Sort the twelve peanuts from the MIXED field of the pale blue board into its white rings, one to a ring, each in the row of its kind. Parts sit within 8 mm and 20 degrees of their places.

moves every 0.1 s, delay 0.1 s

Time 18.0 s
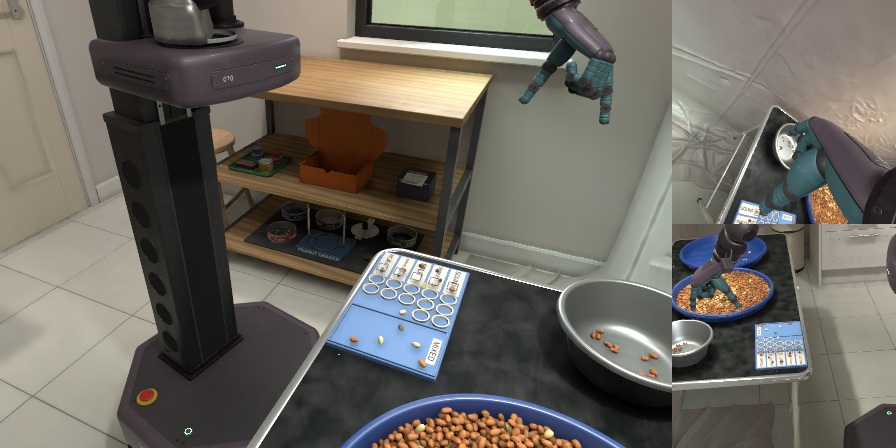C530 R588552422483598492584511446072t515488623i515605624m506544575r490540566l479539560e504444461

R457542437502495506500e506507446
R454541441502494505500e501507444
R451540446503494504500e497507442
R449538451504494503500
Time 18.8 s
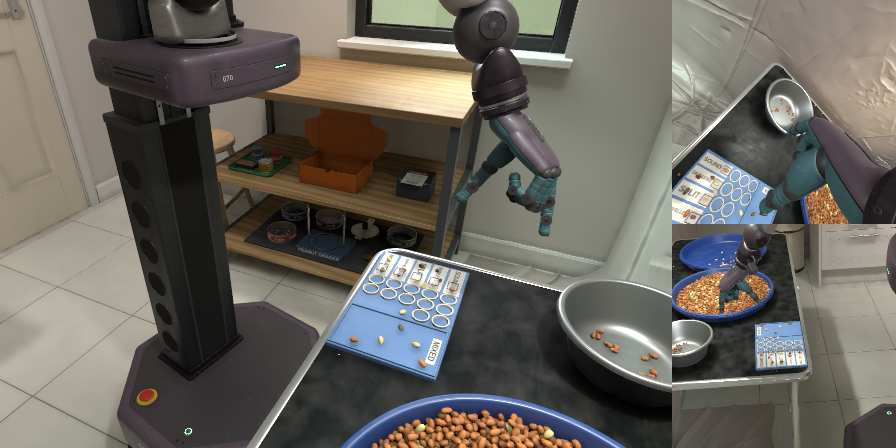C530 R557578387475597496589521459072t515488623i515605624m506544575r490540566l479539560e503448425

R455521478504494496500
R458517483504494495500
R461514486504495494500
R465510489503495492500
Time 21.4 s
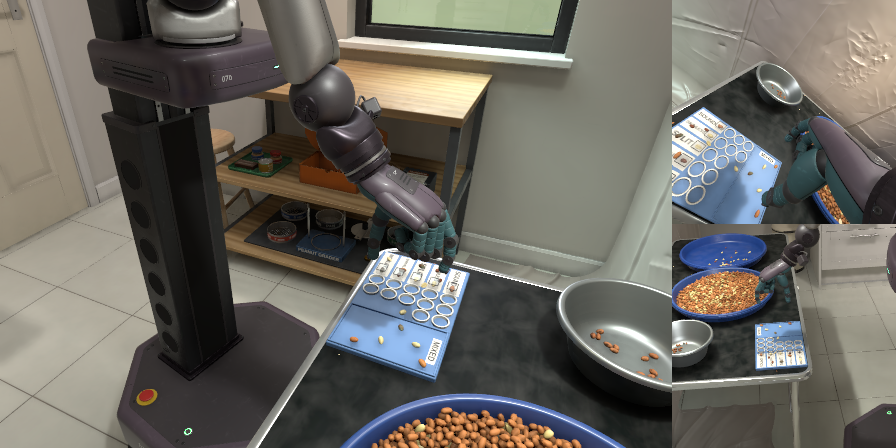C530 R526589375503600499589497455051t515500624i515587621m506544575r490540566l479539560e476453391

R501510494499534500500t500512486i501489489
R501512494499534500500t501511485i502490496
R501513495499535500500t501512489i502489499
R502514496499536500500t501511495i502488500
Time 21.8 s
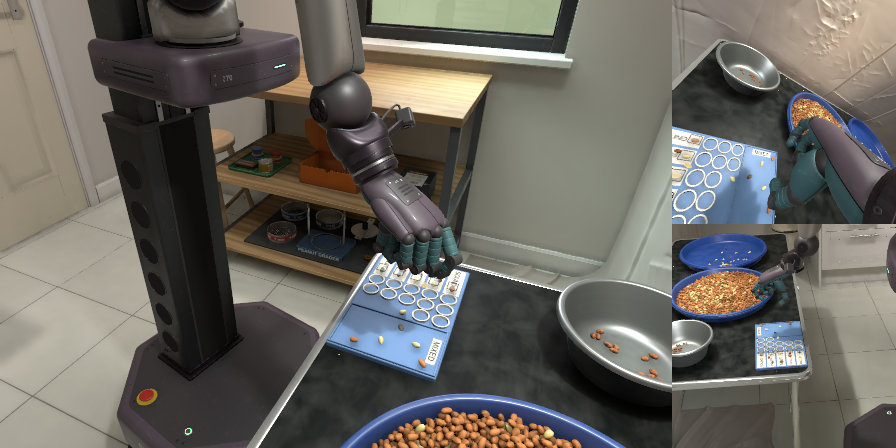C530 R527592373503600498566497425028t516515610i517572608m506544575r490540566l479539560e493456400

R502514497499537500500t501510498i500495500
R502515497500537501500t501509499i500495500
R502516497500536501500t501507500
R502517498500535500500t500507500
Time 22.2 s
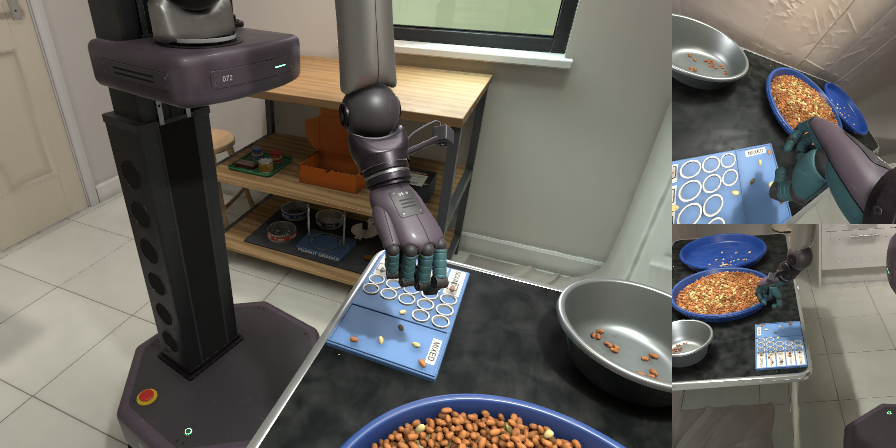C530 R527596371502600497535496406013t517526607i518564608m506544574r490540566l479539560e504459410

R502517498499534500500t500501499i501494498m500500499r500500499l500500499
R502516499499532500500t500499500i500499500m500499500r500500501e522522519
R501516499500530500500t500502500m500500501r500500501
R499515500501529500500t501505498i501496498m500500499r500500499
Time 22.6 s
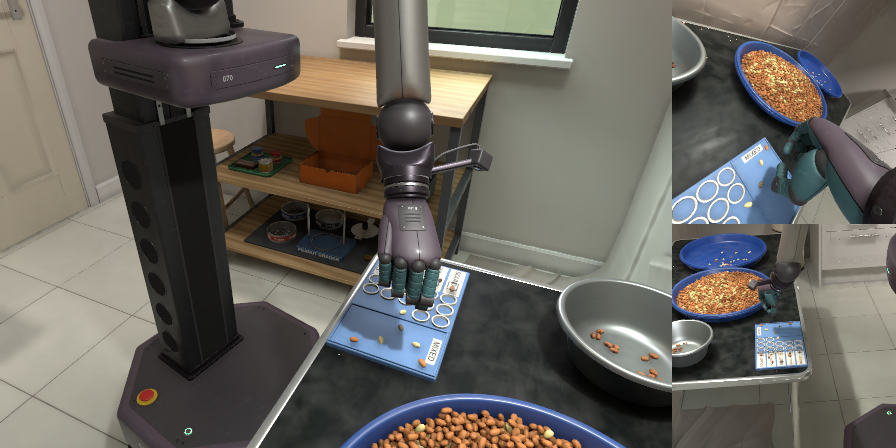C530 R528602370500600496497496400006t518530606i518559607m506543574r490540565l479539559e515467421

R498515499501528500500t501512494i502489494m500500497r500500497l501501498
R499514500501526500500t500501500i500501500m500501500r500500501l500500501
R499514500500525500500t499497502i499506503m500500501r500500501l500500501
R499513500500523500500m500500502
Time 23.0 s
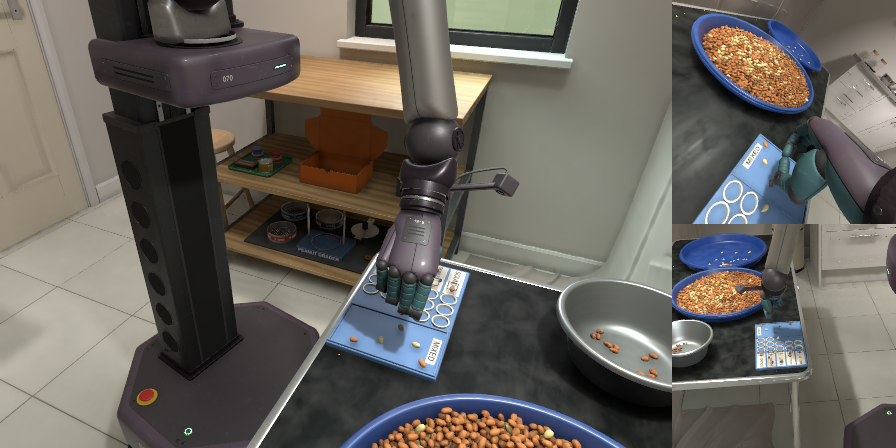C530 R529607370499600496466496406000t518538603i519553604m506543572r490540565l479539558e516472417

R499513500500522500500
R499512500500517500500
R499512500500512500500
R499511500
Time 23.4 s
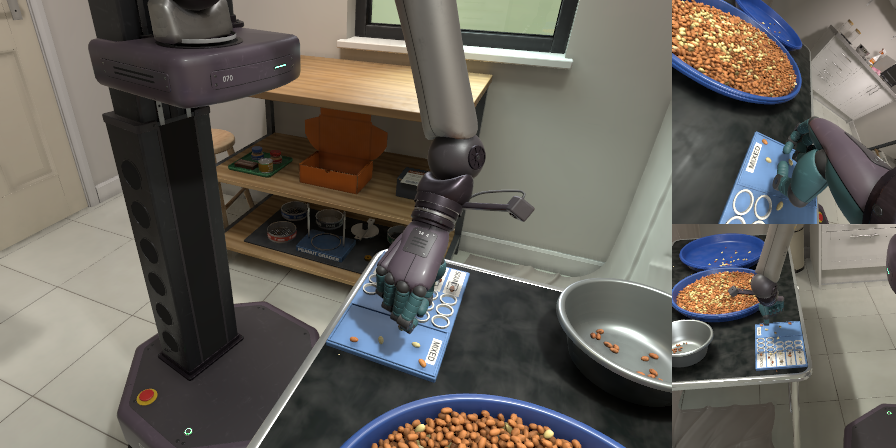C530 R529611370498600497443496418004t517533606i518561608m506543574r490540566l479539560e516478412

R499510500
hold
hold
hold
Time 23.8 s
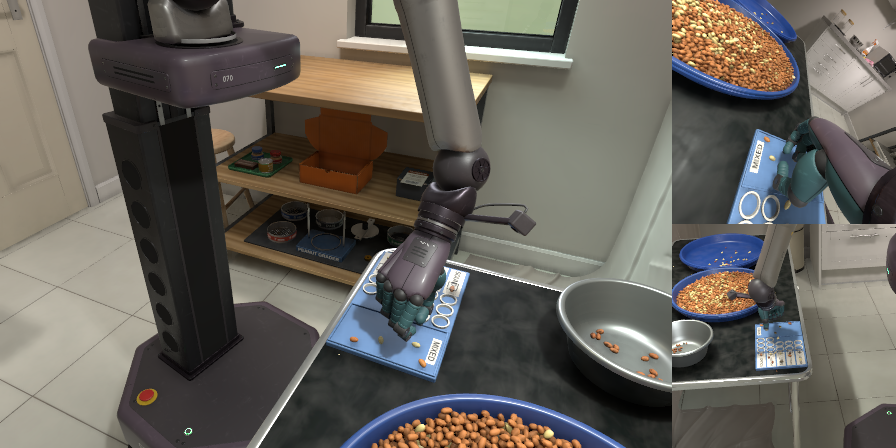C530 R529615370497600497439496421004t517533606i518561608m506543574r490540566l479539560e517482410

R499500500
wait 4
R498499500
hold
hold
hold
R499500499
R500502499
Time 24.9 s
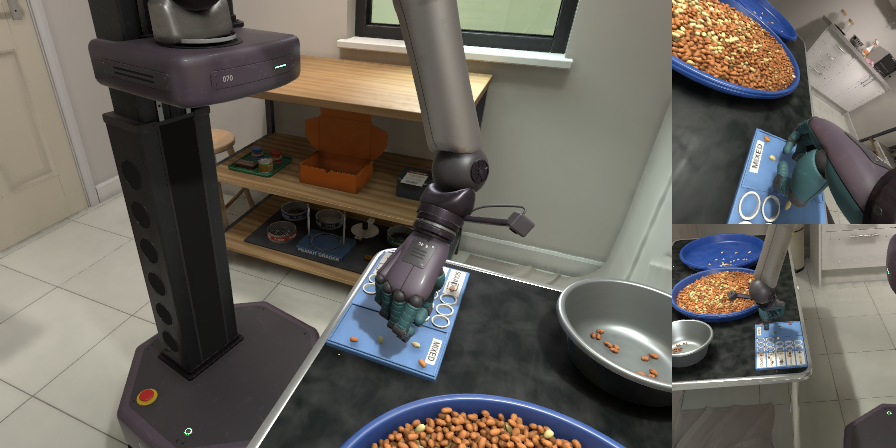C530 R528615370498600497439496421004t517533606i518561608m506543574r490540566l479539560e517482410

R500504498
R501506498
R501506497
R501507497
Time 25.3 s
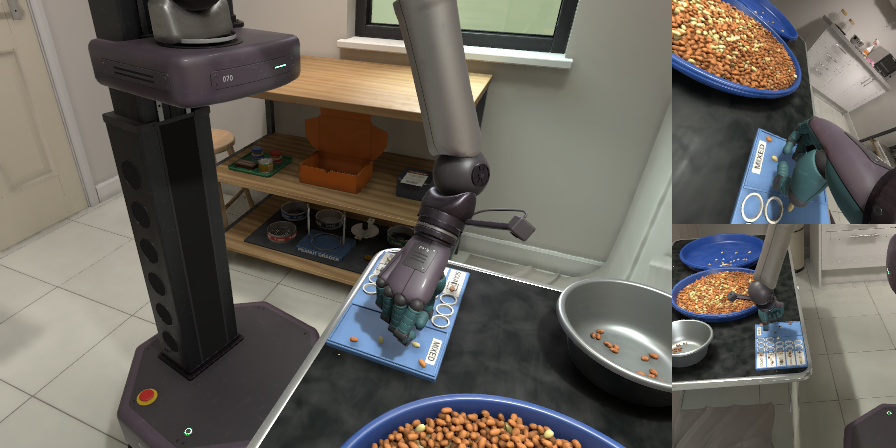C530 R529617369498600497439496421004t517533606i518561608m506543574r490540566l479539560e517484410

R500507497
R500506498
R500506499
R500505500e502506501
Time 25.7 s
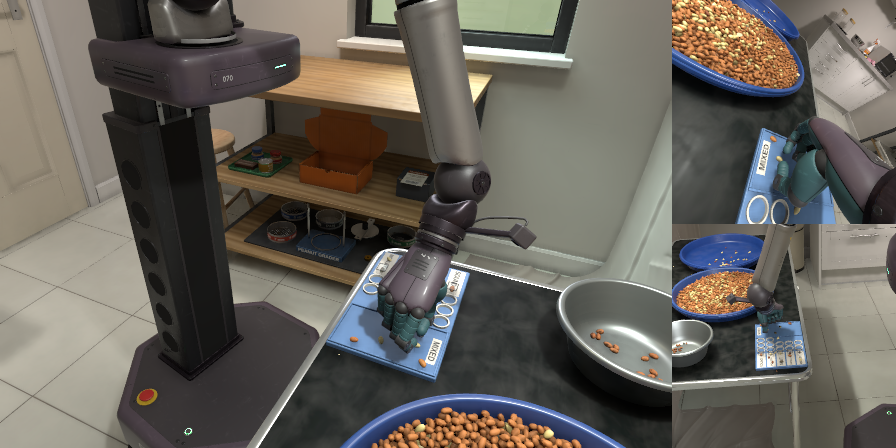C530 R529619368498600497439496421004t517533606i518561608m506543574r490540566l479539560e518486409

R499504500e502504502
R499502500e502503502
R499502500e501502501
R499502500e501503500
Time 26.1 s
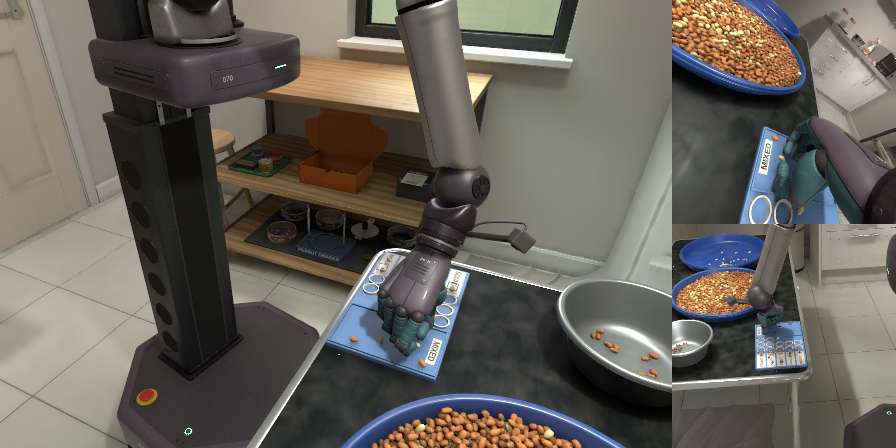C530 R529621368498600497439496421004t517533606i518561608m506543574r490540566l479539560e518488410

R499502500e500503499
R499502500e500503499
Re500503499
R499502500
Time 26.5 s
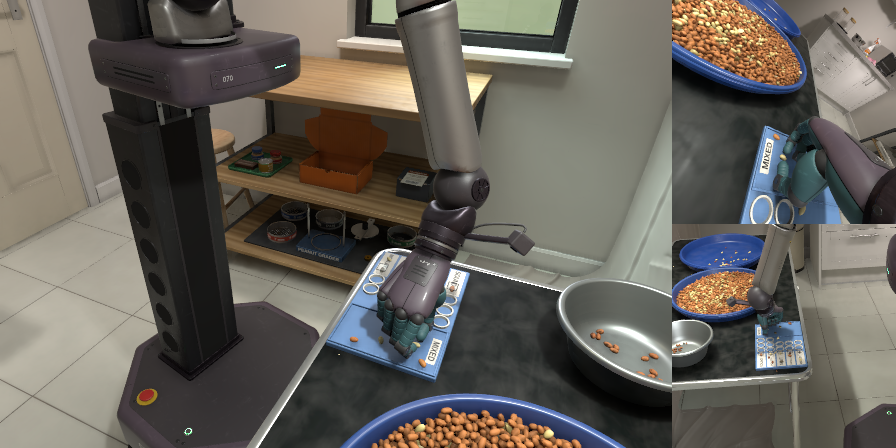C530 R529621368498600497439496421004t517533606i518561608m506543574r490540566l479539560e518488410

hold
R499502500
R499503500
R499499500
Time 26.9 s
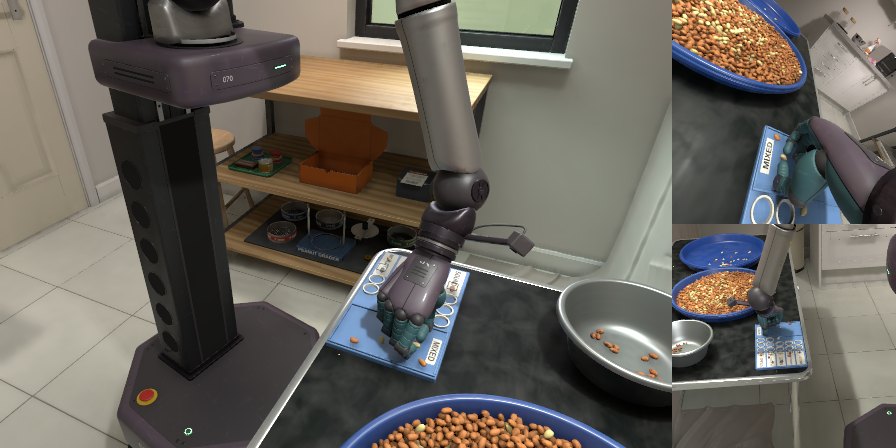C530 R529622368498600496439496421004t517533606i518561608m506543574r490540566l479539560e518489409

hold
Rt501500501
hold
hold
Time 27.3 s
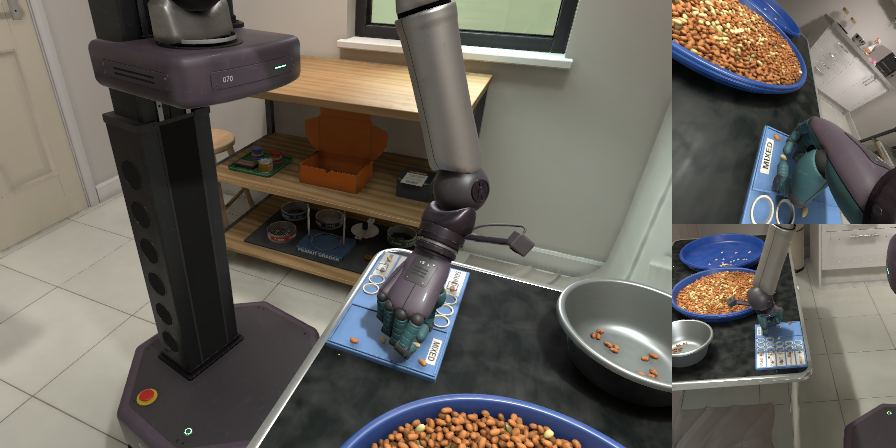C530 R529622368498600497439496421004t518533606i518561608m506543574r490540566l479539560e518488409

hold
Rt500500501
R499499500
R500498499501501500500
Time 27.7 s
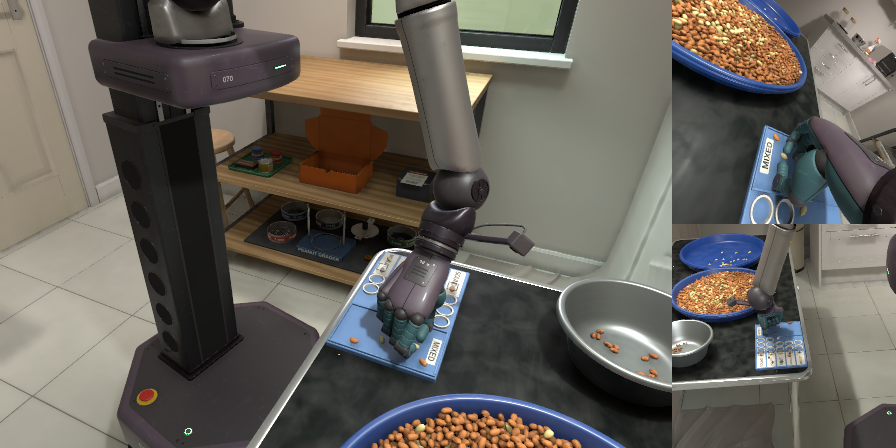C530 R529621368498600497439496421003t518534607i518561608m506543574r490540566l479539560e518488409

R501499498
hold
R500501499
Rt500500499
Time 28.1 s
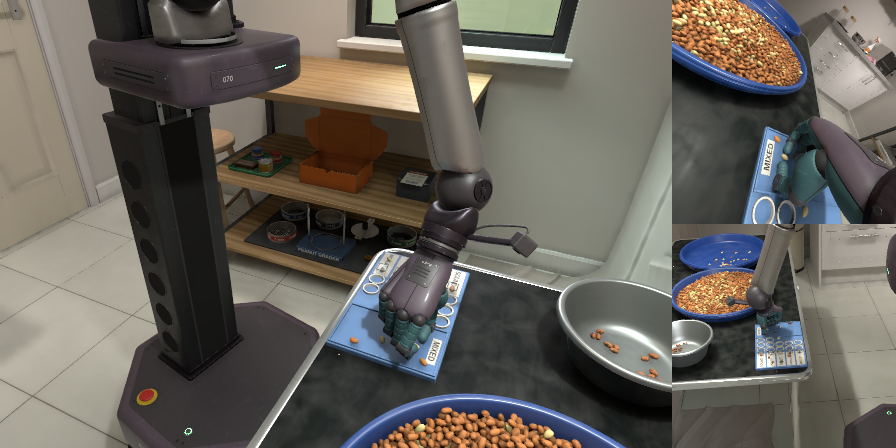C530 R530621368497600497438496421004t518533607i518561608m506543574r490540566l479539560e518488408

hold
hold
hold
hold
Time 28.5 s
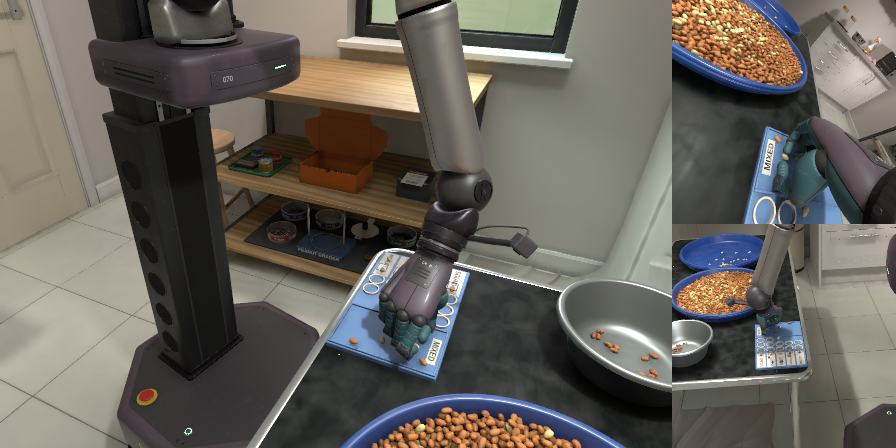C530 R530622368498600498438496421003t517533606i518561608m506543574r490540566l479539560e518489408

Rt500504500i500495500
R499499500500501499500
Rt500504500i501495500
Ri501495500
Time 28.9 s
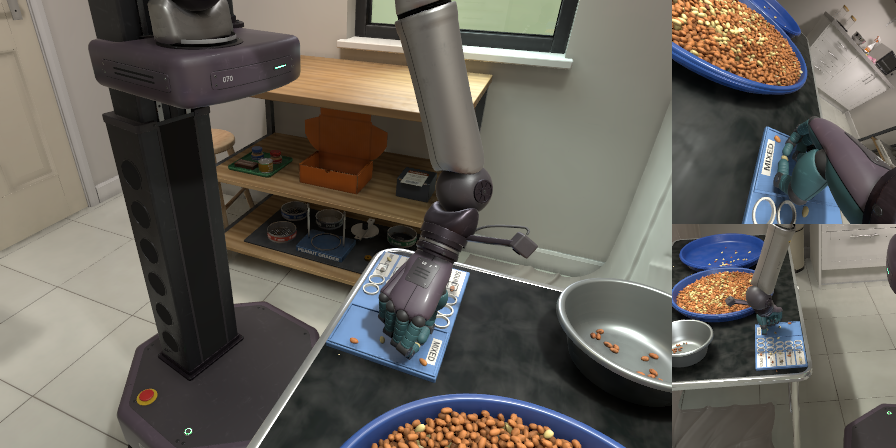C530 R530621368498600497438497422000t518537606i518557608m506543574r490540566l479539560e518489408

Ri501495500
Rt500498499i500499499
Rt500499499i500499498m500500498r500500498l500500498
Rt500502499i500498499m500500497r500500497
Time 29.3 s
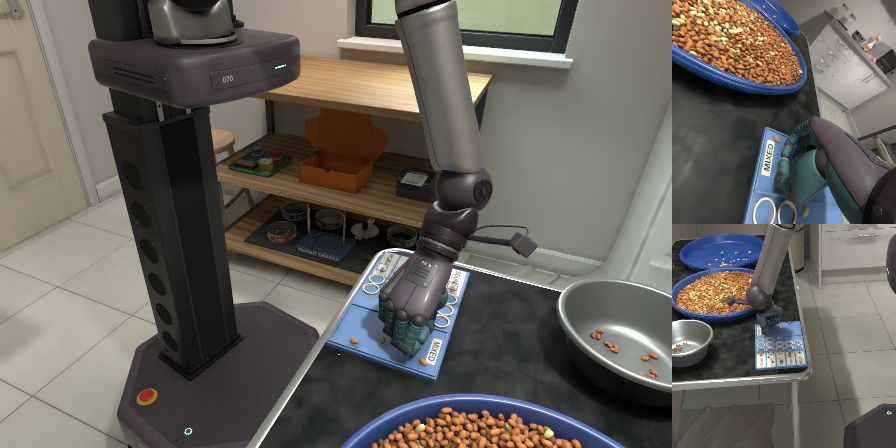C530 R530621368498600498438497422000t517536606i519554608m506543574r490540566l478539560e518488408

R499500500i500497499m500500497r500500497l501500497
R499499500m500500497r500501498l501501498
R499497500r500501498
R499494500m500500498l500501499
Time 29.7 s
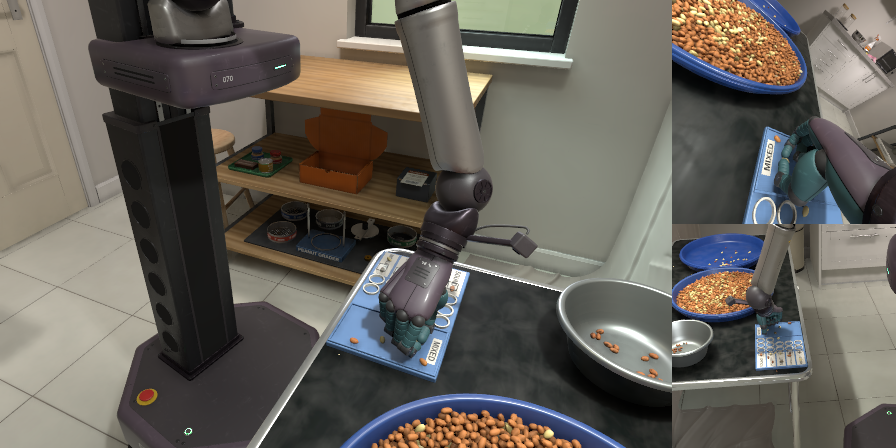C530 R530621368498600498438497422000t517537606i519553608m506543570r490541562l479539556e518489408

R499490500
R499487500
R499489500
hold
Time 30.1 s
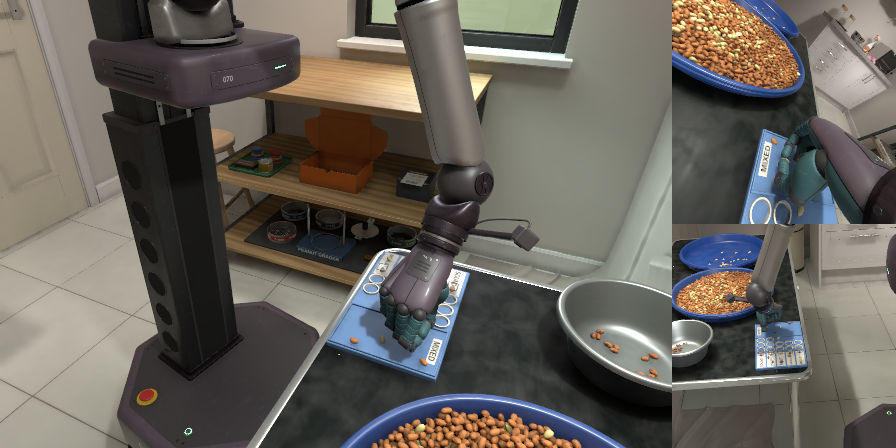C530 R530618368498600497438497422000t517537606i519553608m506544569r490541561l479540556e517486408

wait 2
R499499500
hold
R500498502500496500500
R501497505500488500500
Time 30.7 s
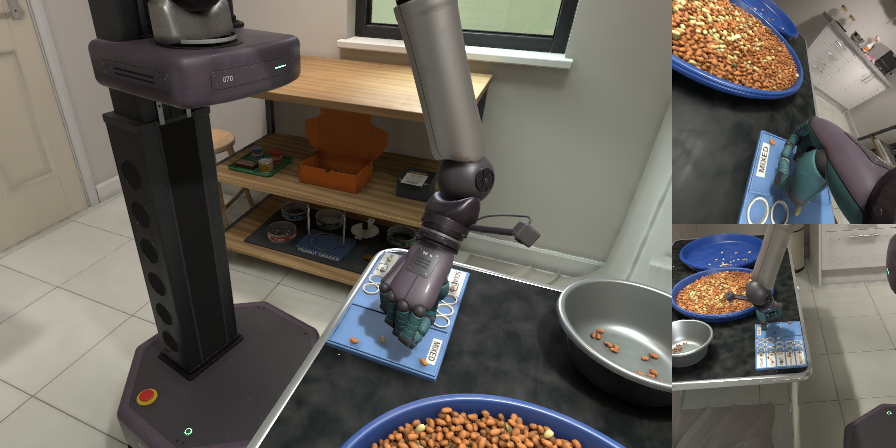C530 R530617368498600498438497422000t517537606i519553608m506543569r490541561l479540556e517485409

R502496509500479500500
R503495512500472500500
R504495514500466500500
R504496515500463500500e515491541
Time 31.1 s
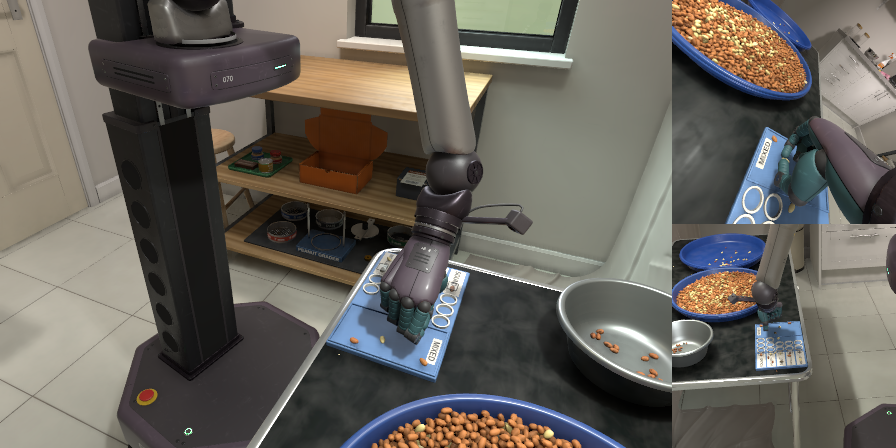C530 R531616371499600497458497409000t517537606i519553608m506543569r490541561l479540556e519481415

R504497517500461500500e515495542
R503498517500462500500e510496530
R503498517500462501500e501495507
R503500517501461501500e492495484
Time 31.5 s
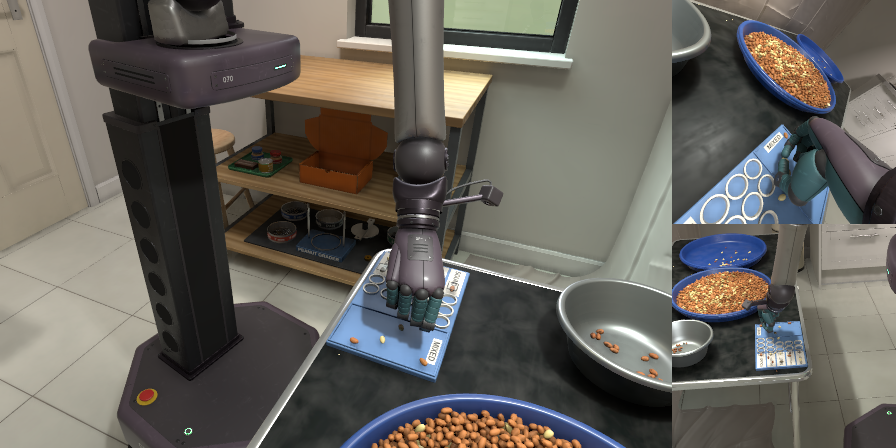C530 R533615375500600496495496400000t517537606i519553608m506543569r490541561l479540556e523479425

R504501518501460500500e486495469
R505502519501459499500
R506503519501459499500
R507504518501458499500
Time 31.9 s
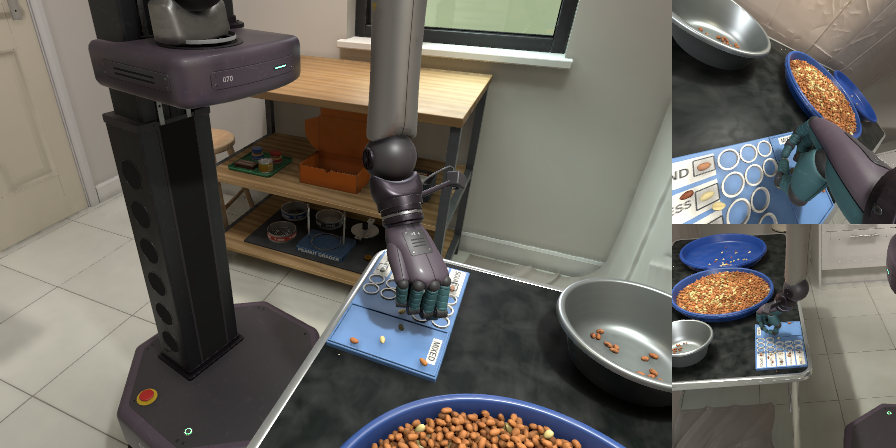C530 R534616381500600497544497410000t517537606i519553608m506543569r490541561l479540556e518478415

R507504517501459499500
R505503516500462499500
R504502514500466499500
R503504512500472499500
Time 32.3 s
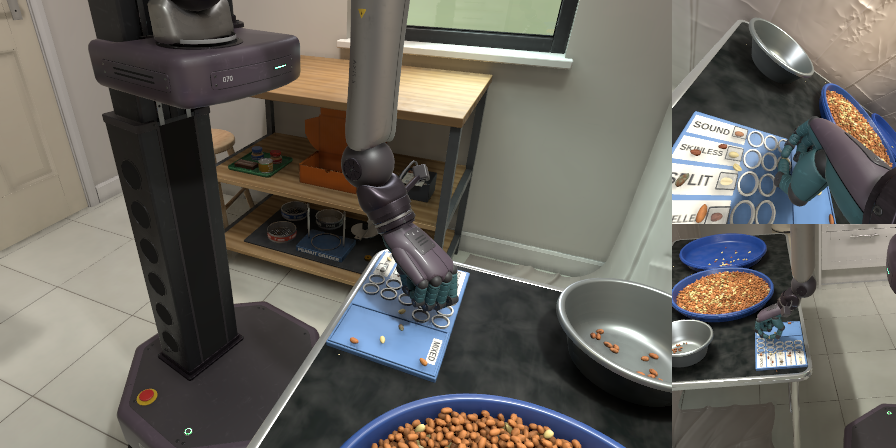C530 R536617387501600498578498438000t517537606i519553608m506543569r490541561l479540556e512479405

R502506509500479499500
R501508505500487499500
R500507502
R500505500
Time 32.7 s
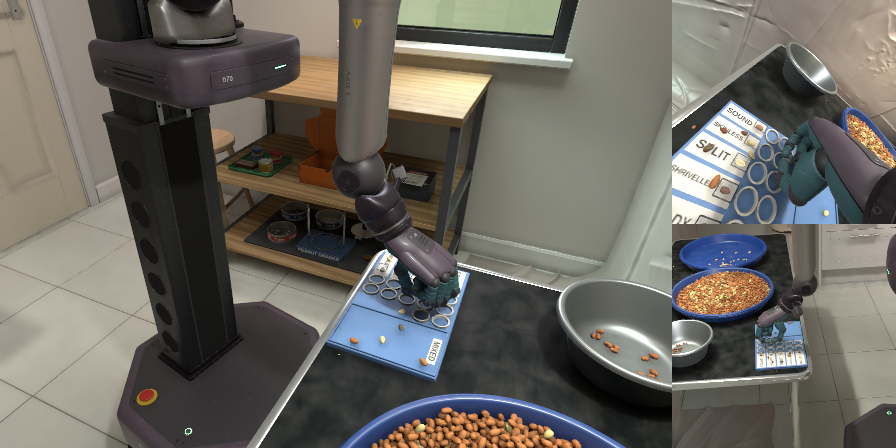C530 R537619390502600498591497458000t517537606i519553608m506543569r490541561l479540556e510481401

hold
hold
hold
hold
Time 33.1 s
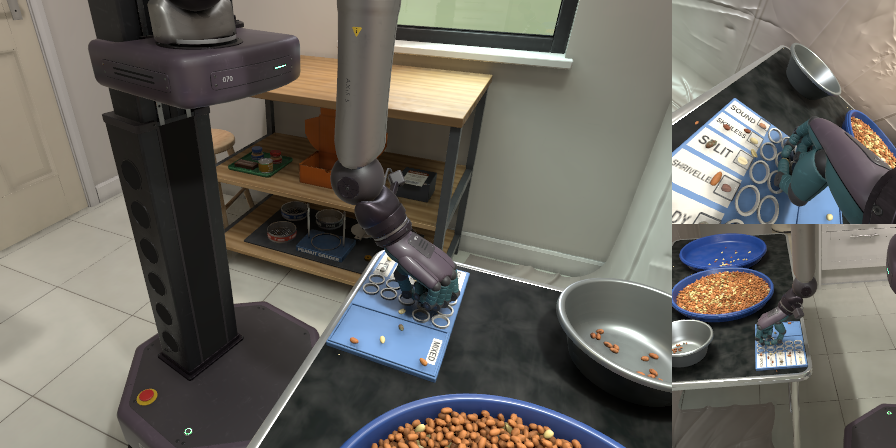C530 R537620390503600498591497459000t517537606i519553608m506543569r490541561l479540556e510482400

Rt500501500i500499500
R499499500500499500500t500499500i500501500
Rt500497500i500503500
R499496500500500500500t500495501i499505500
